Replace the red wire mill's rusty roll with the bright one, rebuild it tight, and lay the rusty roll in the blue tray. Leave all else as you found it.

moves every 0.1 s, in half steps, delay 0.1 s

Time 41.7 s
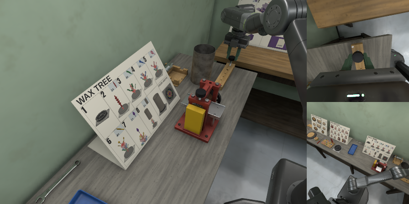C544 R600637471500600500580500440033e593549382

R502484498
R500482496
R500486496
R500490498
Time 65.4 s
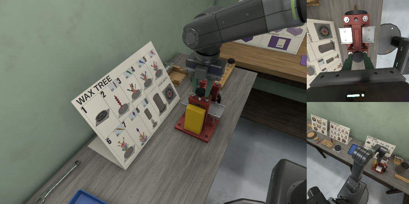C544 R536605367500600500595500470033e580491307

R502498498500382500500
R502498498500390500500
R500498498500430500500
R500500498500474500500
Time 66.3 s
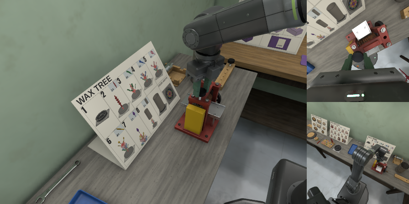C544 R536605367501600500585499552033e580491307

hold
R502498498500508500500
R502498498500548500500
R502498500500592500500
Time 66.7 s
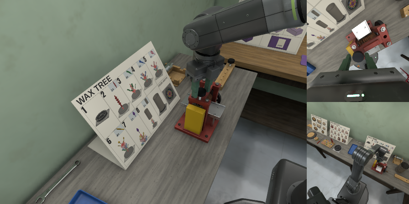C544 R536605367501600500592500539044e580491307

R500500500500614500500
R500500498500618500500
R502498498500618500500
R502498498500618500500
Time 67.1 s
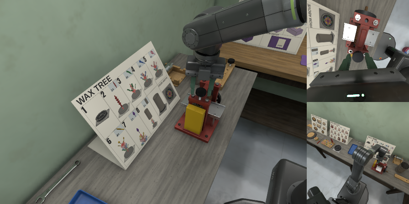C544 R536605367500600499590499456044e580491307

R502498498500618500500
R500500498500618500500
R500500500502618500500
R500500500500618500500
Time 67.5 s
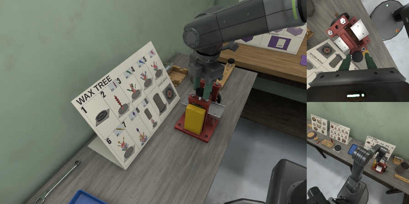C544 R536605367500600500524500403044e580491307

R502498498500618500500
R502498498500618500500
R500498498500618500500
R500500500500618500500
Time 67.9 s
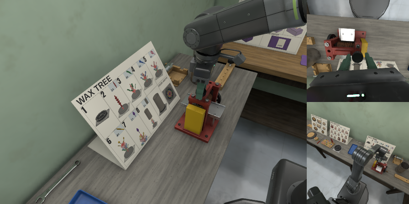C544 R536605367500600500441500419044e580491307

R502500500500618500500
R502498498500618500500
R502498498500618500500
R500498498500618500500
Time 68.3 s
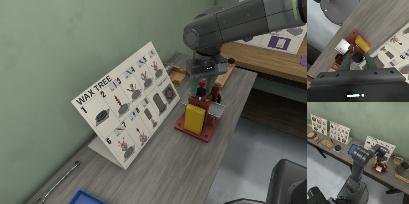C544 R536605367500600500400500494044e580491307

R500500500500618500500
R500500500500618500500
R502500498500618500500
R502498498500618500500
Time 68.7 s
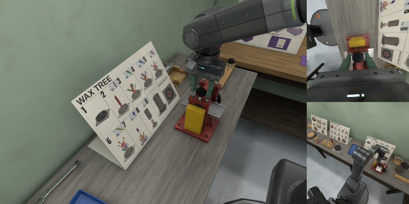C544 R536605367500600500431500573044e580491307

R502498498502618500500
R500498498502618500500
R500500498500618500500
R502500500500610502500
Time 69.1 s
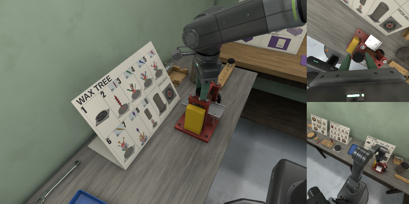C544 R536605367501600500512500599044e580491307

R502500500500568500500
R502498498500526500500
hold
hold
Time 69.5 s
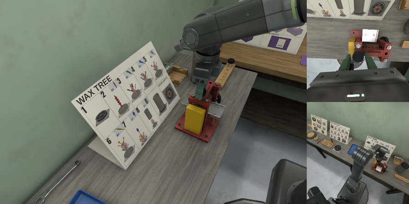C544 R536605367500600500542500591044e580491307

R500498498500498500480
hold
hold
R502500498
R502500498500492500500
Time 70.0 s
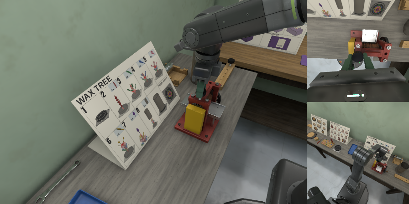C544 R536605367500600500541500591033e580491307

R502500498500452500500
R502500498500408500500
R502500498500386500500
R500500498500382500500
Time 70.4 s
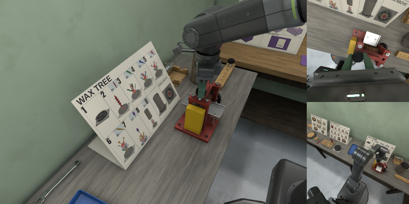C544 R536605367500600500497500600033e580491307

R500500498500382500500
R500500498500382500500
R500500498500382500500
R502500498500382500500
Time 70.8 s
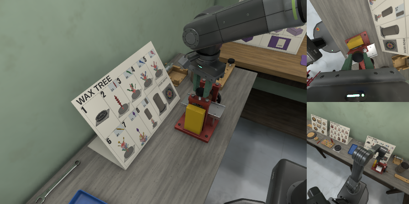C544 R536605367500600500422500562033e580491307

R502500498500382500500
R500500498500382500500
R500500496500382500500
R500500496500382500500
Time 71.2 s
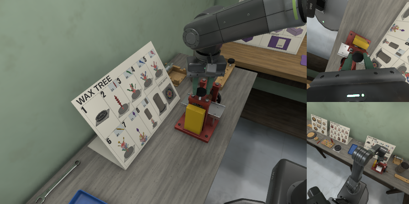C544 R536605367500600500402500480033e580491307

R502500496498382500500
R502500498498382500500
R502500496500382500500
R502500496500382500500
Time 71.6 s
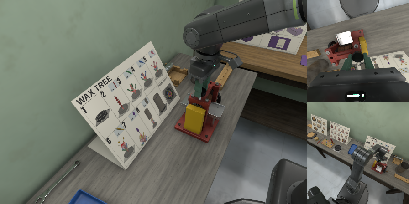C544 R536605367500600500444500417033e580491307

R502500496498382500500
R502500496500382500500
R502500496500382500500
R502500496500382498500
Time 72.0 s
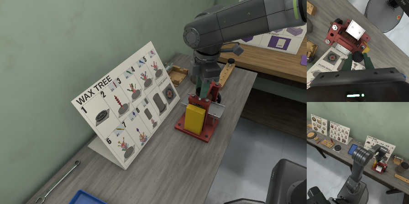C544 R536605367500600500538500407033e580491307

R502500498500382498500
R502500498500382500500
R502500496500382500500
R502500496500382498500
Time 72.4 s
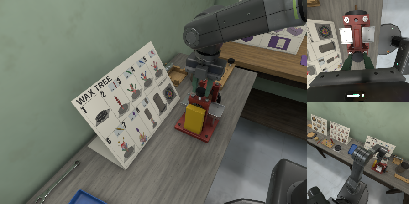C544 R536604367500600500595500469033e580491307

R502500496500382500500
R502500498500390500500
R502500498500430498500
R502500498500474498500
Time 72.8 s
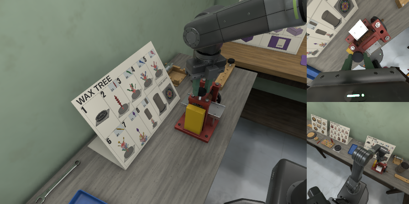C544 R536604367500600500588500548033e580491307

hold
hold
R502500496500500500511
hold
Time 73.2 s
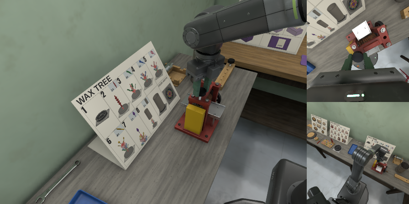C544 R536604367500600500585500552033e580491307

hold
hold
hold
R500498500
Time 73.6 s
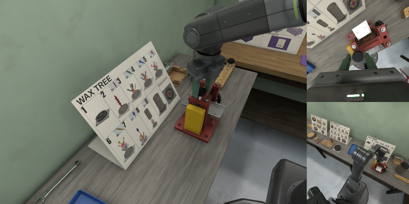C544 R536605367500600500585500552044e580491307

R500498500500508500500
R500498500500548500500
R500498498500590500500
R502500498500610500500
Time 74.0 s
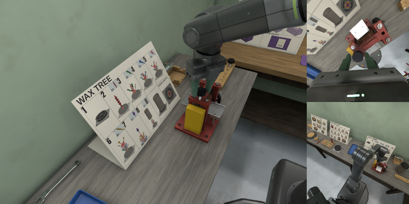C544 R536604367500600500598500521044e580491307

R502500498500614500500
R500498500500616500500
R500498500500616500500
R502500498500614500500
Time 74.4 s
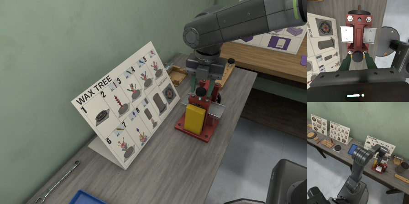C544 R536604367500600500586500449044e580491307

R502500498500614500500
R500498498500614500500
R500498500500616500500
R502500500500616500500
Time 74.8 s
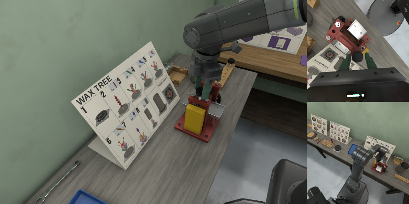C544 R536604367500600500507500400044e580491307

R502500498500616500500
R500498498500614500500
R500498498500606500500
R502500500500568500500
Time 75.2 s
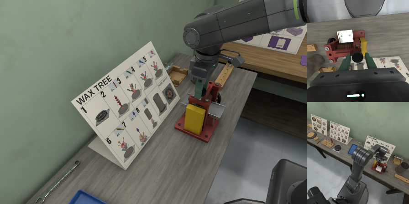C544 R536604367500600500431500427044e580491307

hold
R500498498500504500500
R500498498
hold
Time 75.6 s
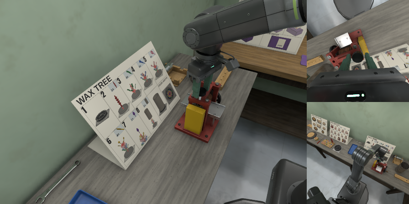C544 R536604367500600500423500436044e580491307

hold
hold
hold
R502500500
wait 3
R502498498500500500480
hold
hold
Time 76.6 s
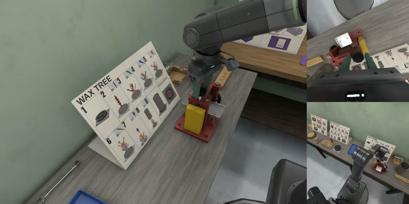C544 R536604367500600500424500436044e580491307

hold
hold
hold
R500500500500474500500
R500500500500430500500
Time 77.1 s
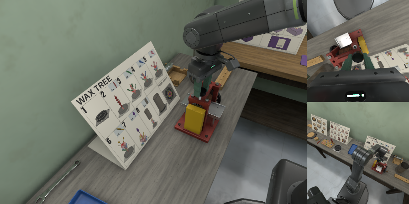C544 R536604367500600500424500436033e580491307

R500500498500396500500
R500500498500386500500
R500500498500386500500
R500500498498384500500
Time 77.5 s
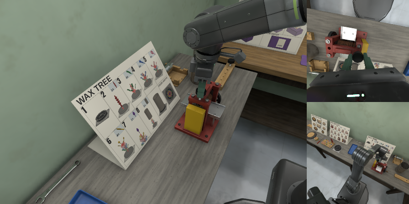C544 R536604367500600500479500402033e580491307

R500500498498384500500
R500500498500386500500
R502500498500386500500
R502500498500384500500
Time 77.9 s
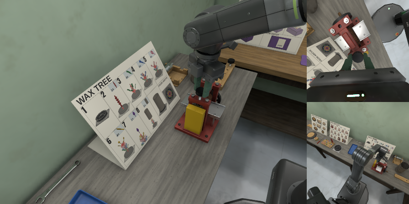C544 R536604368500600500568500427033e580491307

R502498496500384500500
R502498496500384500500
R502496496500384500500
R502494496500384498500
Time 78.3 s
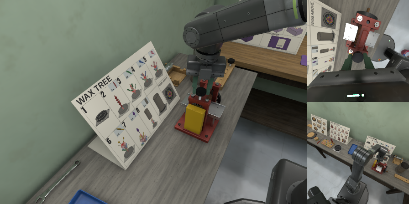C544 R536604368500600500600500504033e580491307

R502494498500410498500
R502496498498456500500
hold
R502498498500500500500
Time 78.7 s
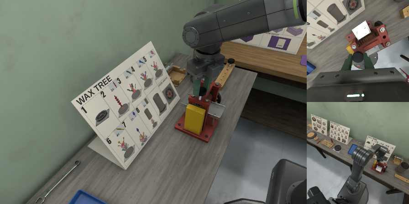C544 R536604367500600500585500553033e580491307

hold
R502492498
R502482498
R502470498
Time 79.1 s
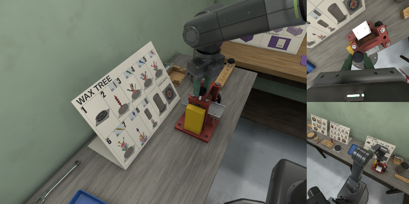C544 R536603367500600500585500552033e581491306

R502464498
R508462508502504500500
R517466523500510500500
R528474547500516500500
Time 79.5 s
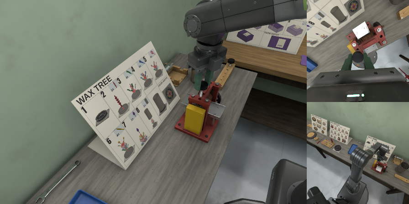C544 R536597368500600500586500551033e583490304

R542486570500524500500
R554498583500532500500
R559506591500534500500
R559512591502534500500
